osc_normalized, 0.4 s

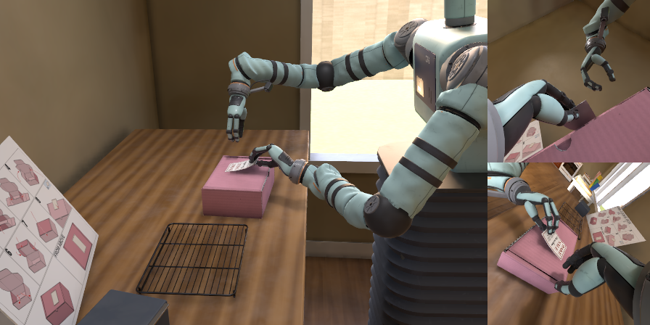R 560 -156 935, 0 0 -100, 28 96 0, 25, tips 12 21 104, 18 58 105, 3 58 105. L 505 -49 902, 83 -41 -38, -41 1 -91, 0, tips 14 -34 104, 18 -43 105, 3 -44 104. Base. Camera 415 1172 1378, 9 -93 -37, -100 -8 -3

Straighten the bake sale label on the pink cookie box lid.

[0.050, 0.387, -0.117, 0.000, 0.000, 0.000, 0.38, 0.000, 0.000, 0.000, 0.000, 0.000, 0.000, 0.000, 0.000, 0.000, 0.011, 0.001, -0.002, 0.018, -0.007, 0.023, 1.00, 0.000, 0.000, 0.000, 0.000, 0.000, 0.000, 0.000, 0.000, 0.000, 0.000, 0.000, 0.000]
